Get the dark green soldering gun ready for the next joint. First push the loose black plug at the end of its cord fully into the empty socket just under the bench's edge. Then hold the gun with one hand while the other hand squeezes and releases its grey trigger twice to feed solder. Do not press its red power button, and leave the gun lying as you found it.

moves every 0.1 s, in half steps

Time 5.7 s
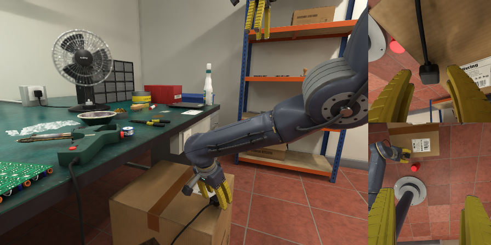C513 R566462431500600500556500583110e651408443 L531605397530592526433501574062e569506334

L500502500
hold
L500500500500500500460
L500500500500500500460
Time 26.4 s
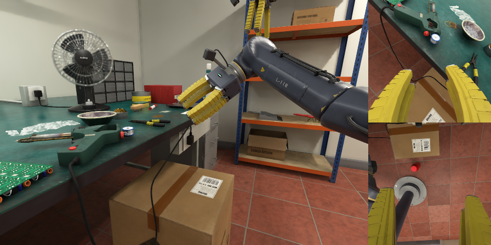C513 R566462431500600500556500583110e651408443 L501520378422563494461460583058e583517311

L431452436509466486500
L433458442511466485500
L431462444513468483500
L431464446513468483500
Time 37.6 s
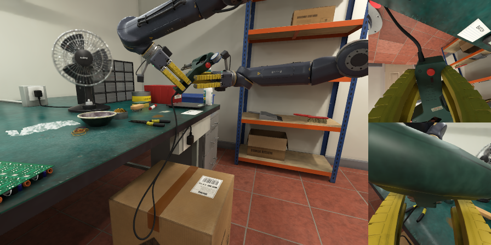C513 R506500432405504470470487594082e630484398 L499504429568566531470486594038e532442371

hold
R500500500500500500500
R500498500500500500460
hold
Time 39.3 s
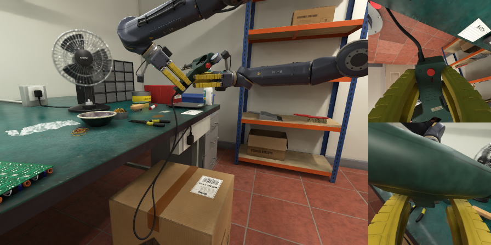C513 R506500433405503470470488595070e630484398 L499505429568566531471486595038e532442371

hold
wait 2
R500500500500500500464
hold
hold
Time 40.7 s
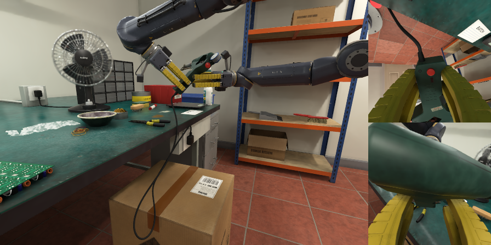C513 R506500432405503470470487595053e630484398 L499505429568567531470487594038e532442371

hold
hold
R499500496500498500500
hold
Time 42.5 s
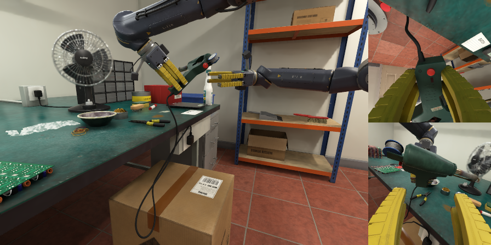C513 R531499440405504470470488595082e652495401 L495505421563572530461495592038e535442373

R533498511 L459508431473476507500
R515500504 L459508431473476507500
L459508431474476509500
L459508431477474509500
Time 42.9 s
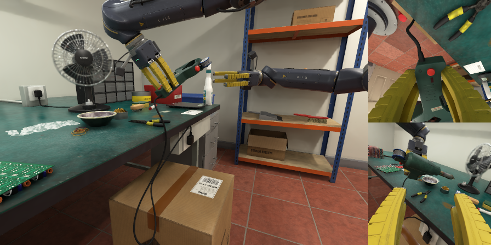C513 R535499441405503470470488595082e656496402 L486507406552581526445509583038e538443373

L460508432477474509500
L459512431477474509500
L459512431479472508500
L459512431482472509500
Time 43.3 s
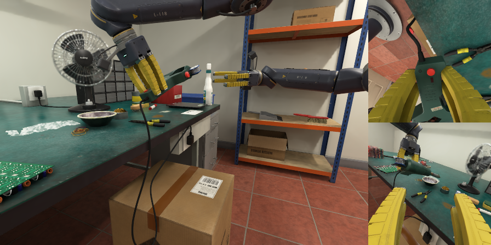C513 R535499441405503470470488595082e656496402 L477510391541589521428517567038e538447372

L459514431483472510500
L459514434484472512500
L462516434484470512500
L460518432484470512500
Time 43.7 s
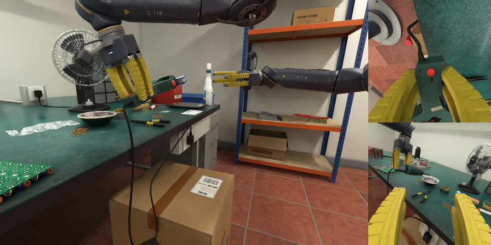C513 R535499441405503470470488595082e656496402 L468513376529594516414518547038e538455369

L460518432485470513500
L460520432488470514500
L462522434489468513500
L462526434491468514500
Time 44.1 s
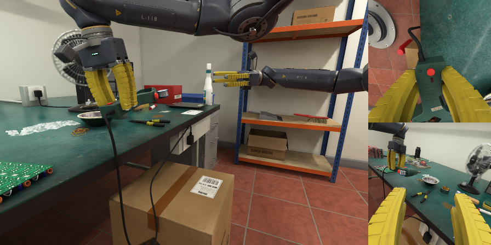C513 R535499441405503470470488595082e656496402 L460518362516598511404513523038e536464362

L461530437491470514500
L464538437492470516500
L465544439493472515500
L471550447495478511500
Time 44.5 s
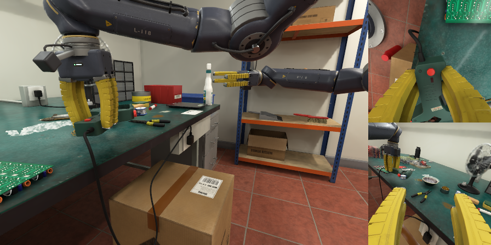C513 R535499441405503470470488595082e656496402 L452526348503600505400503500038e535476353

L474548457499486508500
L483544473
L492534486
L498522494
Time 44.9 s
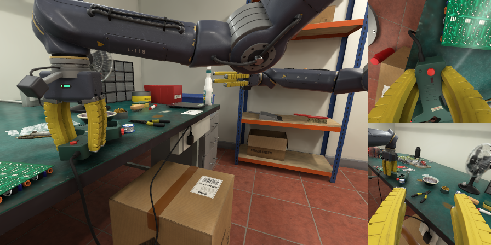C513 R535499441405503470470488595082e656496402 L448536342499600504400500493038e534482347

L499512498
hold
hold
hold
hold
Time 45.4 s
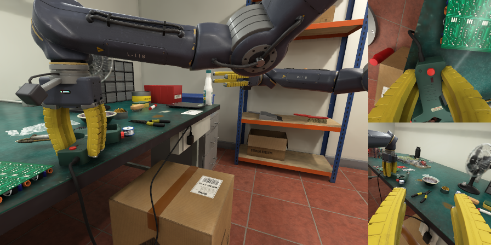C513 R535499441405503470470488595082e656496402 L448537341499600505400499494038e534483346

L501502502498500501523
hold
hold
L500500500
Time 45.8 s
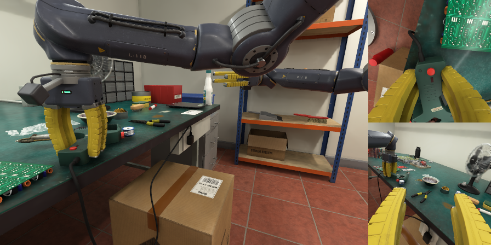C513 R535499441405503470470488595082e656496402 L448537341498600504400499493040e535483346

hold
hold
hold
hold
L500496500
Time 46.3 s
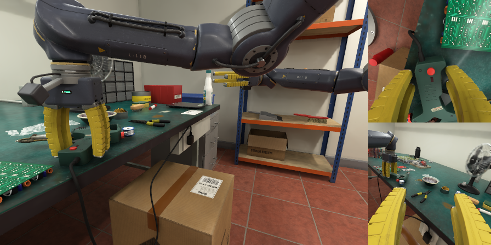C513 R535499441405503470470488595082e656496402 L448537341498600504400499494058e535483346

L500490500
L502476499
L500458497
L500438497
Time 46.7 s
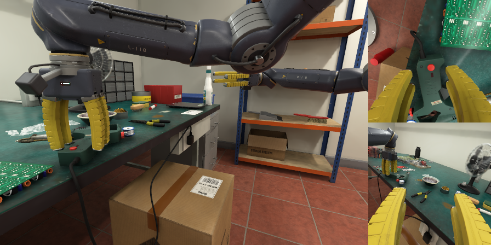C513 R535499441405503470470488595082e656496402 L448532341498600504400499494058e534481348

L500424497
L500416497
L502414496
L502428496
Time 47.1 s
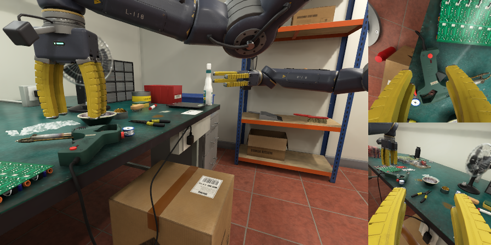C513 R535499441405503470470488595082e656496402 L448515340498600504400498494058e532471355

L502450499
L500472500
L500488500
hold
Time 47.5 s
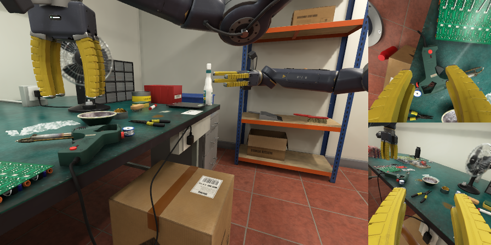C513 R535499441405503470470488595082e656496402 L448507340498600504400499494058e531466358

hold
hold
hold
hold
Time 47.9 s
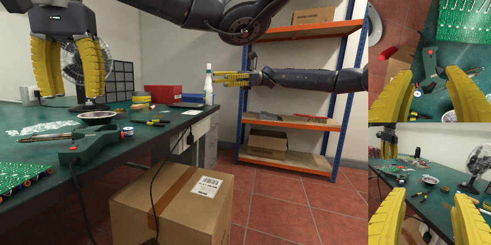C513 R535499441405503470470488595082e656496402 L448507340498600504400499494058e531466358

hold
hold
hold
hold
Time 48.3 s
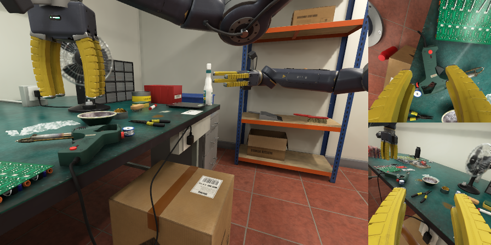C513 R535499441405503470470488595082e656496402 L448507340498600504400499494058e531466358

done
